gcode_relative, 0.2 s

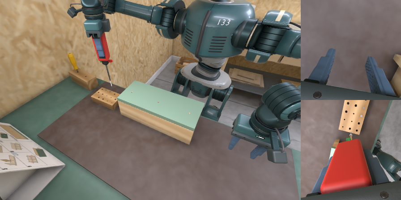R 435 -286 1169, 0 -2 -100, -79 -61 1, 42. L 415 298 1008, 0 0 -100, 17 -99 0, 51. Base. Camera 750 218 1429, -55 -46 -70, -62 78 -2

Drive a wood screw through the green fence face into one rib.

T1 G91 G1 X-12.0 Y48.3 Z7.2 A-0.1 B-0.1 C-0.5 S31.9
